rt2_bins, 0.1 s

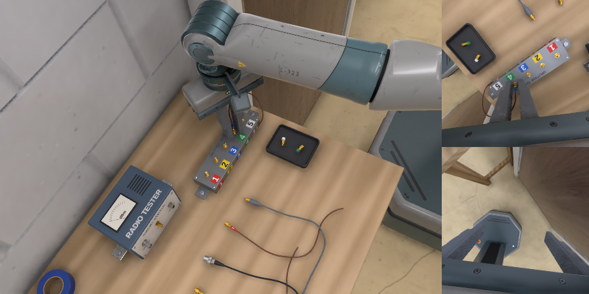R 415 -151 1090, 0 0 -100, 0 -100 0, 128. L 774 47 922, -1 -1 -100, 96 30 -1, 14. Camera 807 448 1562, 0 -50 -87, -96 24 -14

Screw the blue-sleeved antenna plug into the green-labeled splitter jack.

0 128 128 128 128 128 128 0 128 128 128 128 129 122 250
